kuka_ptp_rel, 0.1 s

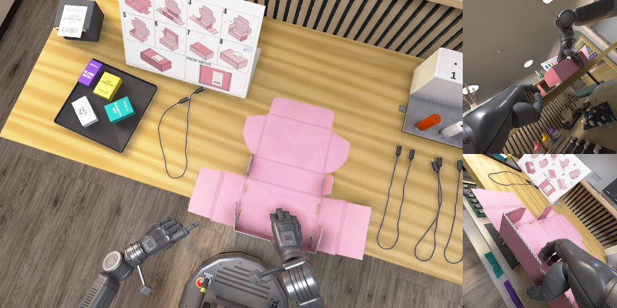R joints 16 8 -38 117 5 -87 18, 395 -7 875, 4 2 -100, 91 41 4, 62, tips 15 8 124, 20 84 125, 3 86 125, -13 78 122, -28 80 109. L joints -32 36 2 102 154 -39 -128, 325 256 832, 65 -48 -59, -45 38 -81, 0, tips 33 -78 94, 29 -110 121, 6 -40 64, -10 -37 59, -22 -37 55. Torso joints 342. Base. Camera 369 111 1823, 21 8 -97, 31 -95 -1

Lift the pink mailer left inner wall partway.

R: PTP_REL {A1 -0.01, A2 -0.01, A3 -0.02, A4 -0.08, A5 -0.02, A6 0.06, A7 0.00}
R: GRIP(58.8)
L: PTP_REL {A1 2.45, A2 -4.23, A3 1.04, A4 -4.93, A5 -1.90, A6 -4.35, A7 -0.71}
